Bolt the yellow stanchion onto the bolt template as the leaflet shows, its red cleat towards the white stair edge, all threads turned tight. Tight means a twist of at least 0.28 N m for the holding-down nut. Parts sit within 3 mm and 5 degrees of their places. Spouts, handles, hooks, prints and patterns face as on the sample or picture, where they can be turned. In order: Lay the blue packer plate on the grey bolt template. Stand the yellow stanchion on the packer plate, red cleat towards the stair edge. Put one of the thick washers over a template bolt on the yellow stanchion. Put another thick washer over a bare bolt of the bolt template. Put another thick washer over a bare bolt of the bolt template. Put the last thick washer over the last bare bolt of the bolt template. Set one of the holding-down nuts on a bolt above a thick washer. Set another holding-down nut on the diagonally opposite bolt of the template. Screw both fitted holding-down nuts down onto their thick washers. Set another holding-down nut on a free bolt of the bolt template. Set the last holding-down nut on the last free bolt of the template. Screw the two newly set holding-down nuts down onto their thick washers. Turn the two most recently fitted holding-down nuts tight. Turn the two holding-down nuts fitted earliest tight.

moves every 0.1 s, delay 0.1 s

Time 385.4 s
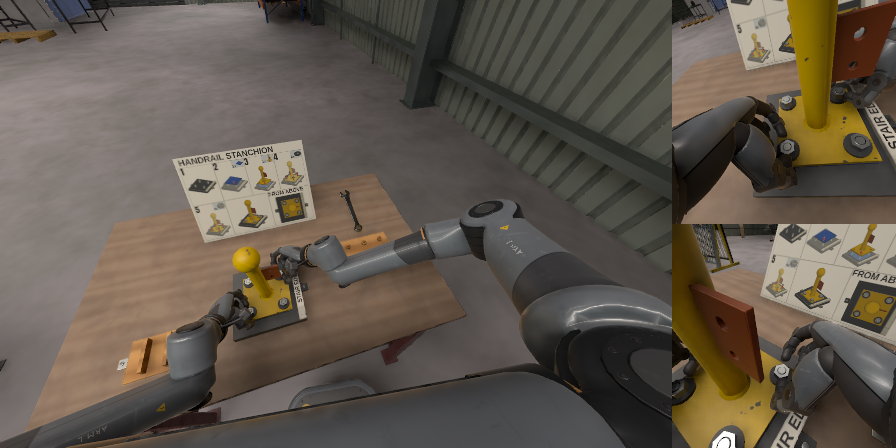C550 R458658332456584469445502583015t518525608i526568609m506544575r487540567e573578312 L440657302532594515559493420014t517475607i526432609m506456575r487460567e379577217

R512486500500504501500 L489485502499504500500
R513488492500511501500 L489487511497512499500
R512495483501521502500e521526479 L493494522495522498500
R510501477501528502500 L494499530495529498500
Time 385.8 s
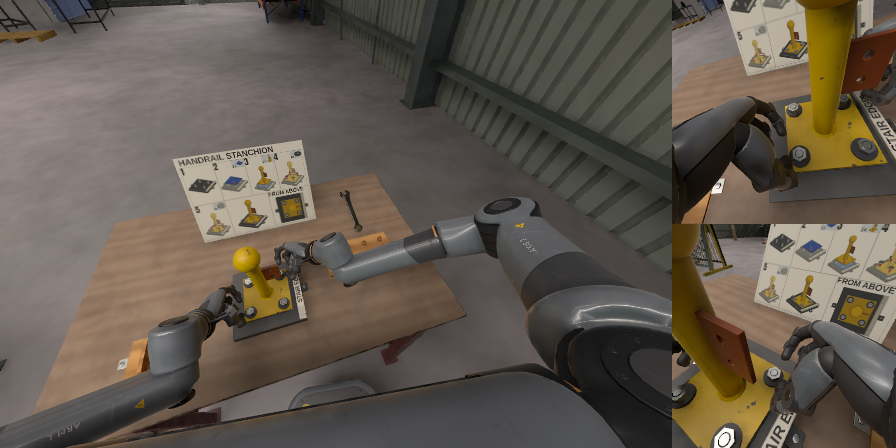C550 R463653330451583475455501589016t517524608i526569609m506544575r487540567e581581308 L436652305534594508548489413016t517476607i526431609m506456575r487460567e375566221

R508503475501530503500 L493500532496531497500
R505502474501531502500e497541471 L493498532500530497500
R504501474500531501500e487537475 L493496530504530499500
R503497474498531500500e479535476 L495499526506528500500
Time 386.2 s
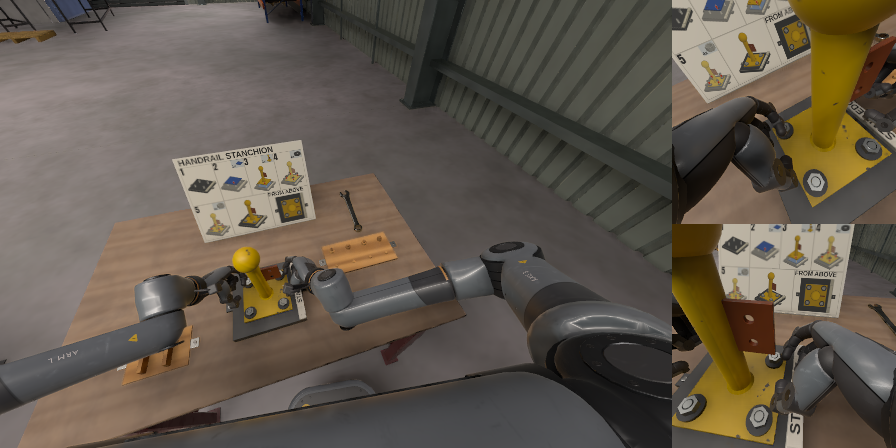C550 R466653320442582500498499600016t517524608i526569609m506544575r487540567e581598296 L434652317536592488505486401016t517476607i526431609m506456575r487460567e374559235

R502495473497531498500e472534476 L498505522506523500500
R500497475498528497500e467531477 L502510515505515500500
R497504478498523498500e467526478 L505513506502507500500
R495509485499516498500e473518483 L505510500
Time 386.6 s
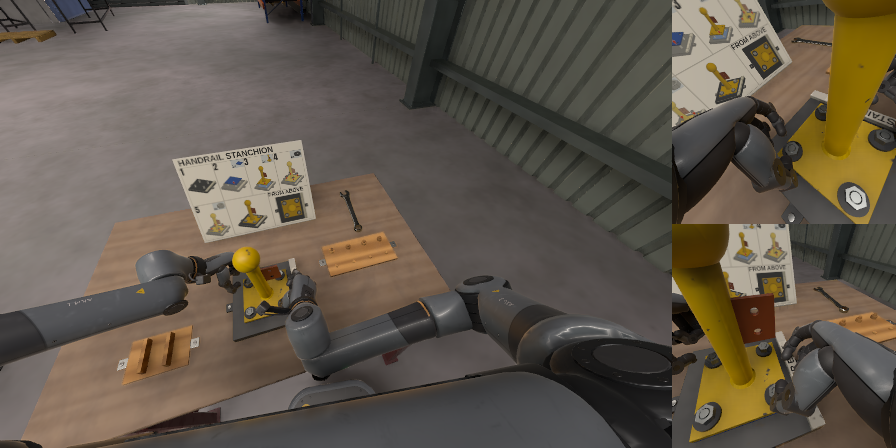C550 R467652311448583520539502592016t518524608i526569609m506544575r487540567e569611286 L434655325532593485476493403016t517476607i526431609m506456575r487460567e375559244

R494511494e483508491 L503505499
R495510500500502500500e492503497 L500501500
hold
hold
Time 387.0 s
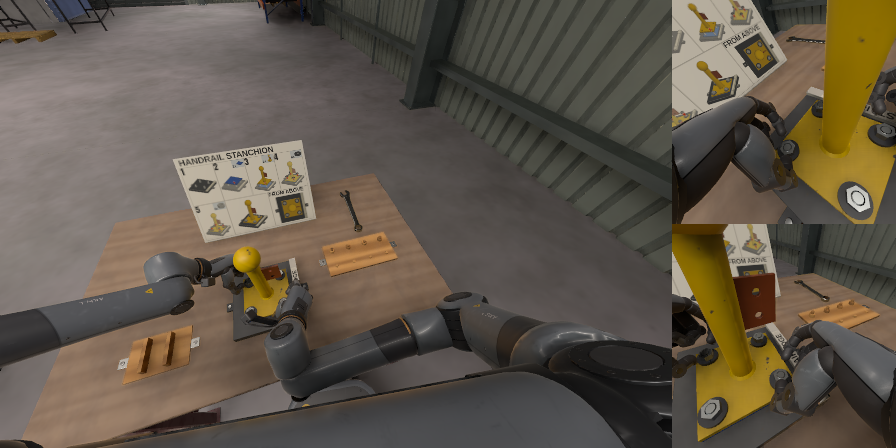C550 R465656309451584525549502587016t518524608i526569609m506544575r487540567e565613283 L435657325532593485476493403016t517476607i526431609m506456575r487460567e376560245

hold
R500500499
hold
hold
